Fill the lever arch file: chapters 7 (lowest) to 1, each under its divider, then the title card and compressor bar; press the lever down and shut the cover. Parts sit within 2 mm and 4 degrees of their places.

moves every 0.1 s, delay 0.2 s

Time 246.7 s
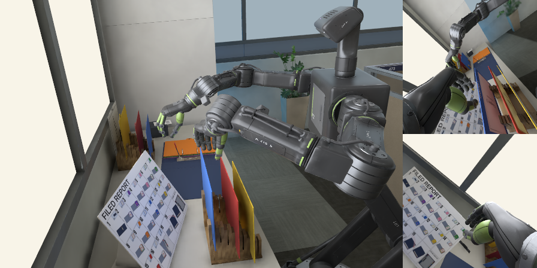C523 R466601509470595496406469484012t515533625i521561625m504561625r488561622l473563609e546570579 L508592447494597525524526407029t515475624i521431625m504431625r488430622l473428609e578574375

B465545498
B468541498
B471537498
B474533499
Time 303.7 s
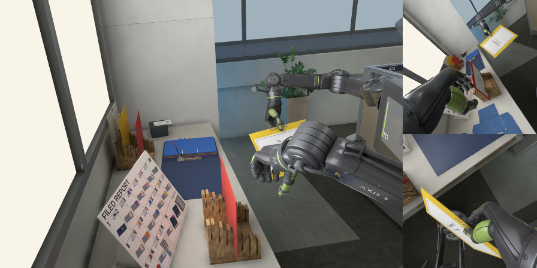C523 R574626571530556423465582546000t516539624i521551624m505550623r488548621l473550609e644585593 L536592407495596526520526406029t515475624i521431625m504431625r488430622l473428609e600574335

B525471503
B529467504
Rt501536480m500495498r500498499l500499500 B532464504
B535460505
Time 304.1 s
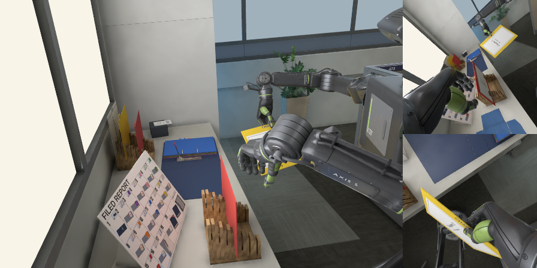C523 R565626582531556423465582545000t516539624i521551624m505550623r488548621l473550609e634585606 L529592418495597525520526406029t515475624i521431625m504431625r488430622l473428609e593574348

B538457505
B541453506
B543451506
B545449506
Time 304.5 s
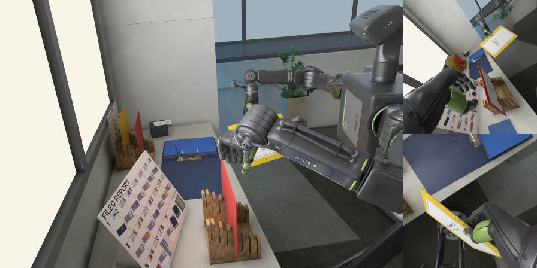C523 R551626600532556423464582545000t516539624i521551624m505550623r488548621l473549609e618585627 L517592436495597525522526406029t515475624i521431625m504431625r488430622l473428609e581574368

B546447506
B547446506
B548445507
B549445507
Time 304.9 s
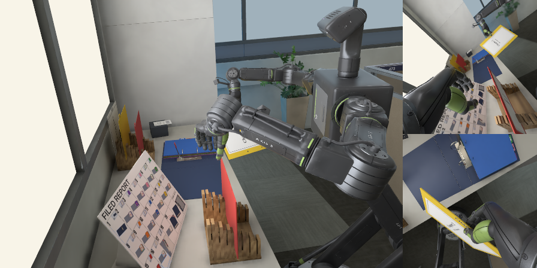C523 R532626624533556424463582544000t516539624i521551624m505550623r488548621l473549609e599585651 L501592459494597525524526406029t515475624i521431625m504431625r488430622l473428609e567574392

B548445507
B548446506
B547447506
B545448506
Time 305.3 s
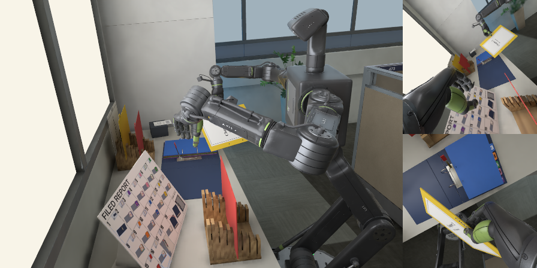C523 R511627648535556425462582543000t516539624i521551624m505550623r488548621l473549609e578585677 L483592483494597525526526407029t515475624i521431625m504431625r488430622l473428609e551574417

B543450506
B541453506
B539456505
B537458505
